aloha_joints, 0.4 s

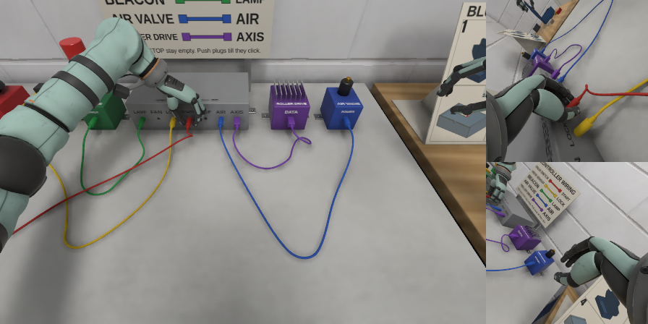R joints 29 68 23 115 102 -78 24, 541 -351 186, 43 21 -88, 79 38 48, 21, tips 13 23 104, 18 57 106, 4 56 105. L joints 87 38 -42 50 130 -103 -33, 661 134 45, 3 1 -100, 1 100 1, 15, tips 17 -27 104, 20 -54 105, 5 -55 105. Torso joints 149. Base. Head 0 34. Camera 215 -1 405, 65 0 -76, 0 -100 0
[1.519, 0.670, -0.727, 0.878, 2.272, -1.804, -0.576, 0.18, 0.017, -0.027, 0.104, 0.020, -0.054, 0.105, 0.005, -0.055, 0.105, 0.506, 1.195, 0.403, 2.002, 1.783, -1.356, 0.426, 0.26, 0.013, 0.023, 0.104, 0.018, 0.057, 0.106, 0.004, 0.056, 0.105, 0.149, 0.000, 0.000, 0.000, 0.000, 0.602]

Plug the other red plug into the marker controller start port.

[1.523, 0.669, -0.734, 0.874, 2.286, -1.814, -0.542, 0.19, 0.015, -0.025, 0.104, 0.019, -0.054, 0.105, 0.004, -0.054, 0.105, 0.505, 1.196, 0.404, 2.003, 1.784, -1.357, 0.427, 0.27, 0.013, 0.023, 0.104, 0.018, 0.057, 0.106, 0.003, 0.057, 0.105, 0.149, 0.000, 0.000, 0.000, 0.000, 0.600]
